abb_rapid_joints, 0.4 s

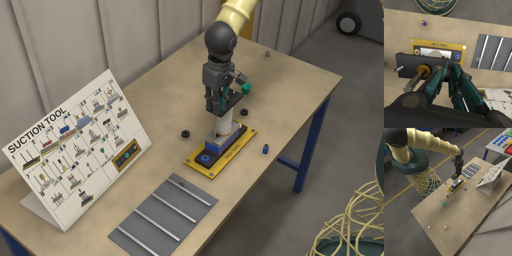R joints 139 29 32 117 -58 -51 -83, 650 -166 231, 0 0 -100, 68 73 0, 14. Torso joints 629. Base. Camera 651 798 1058, 5 -72 -69, -100 -8 1
MoveAbsJ [139.2,29.4,31.6,117.4,-57.8,-51.2,-83.2], vmax, fine, tool0;
g_MoveTo 14.2;
Set_torso [629.2];
Set_base [0.0,0.0,0.0];

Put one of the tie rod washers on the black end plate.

MoveAbsJ [139.2,29.4,31.6,117.4,-57.8,-51.1,-83.2], vmax, fine, tool0;
g_MoveTo 26.4;
Set_base [0.1,0.0,0.0];
